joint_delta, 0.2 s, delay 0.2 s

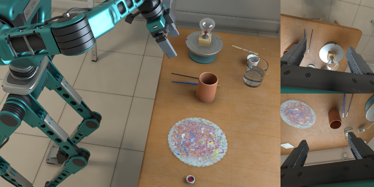R joints 114 13 -105 90 -95 73 -104, 540 -2 272, 50 1 -87, -4 100 -1, 94. L joints 105 43 -92 87 -79 98 -135, 497 224 270, 0 0 -100, 0 100 0, 94. Torso joints 133. Camera 598 -942 1039, -12 67 -73, 99 17 0

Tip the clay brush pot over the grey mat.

R423424439413346400563500
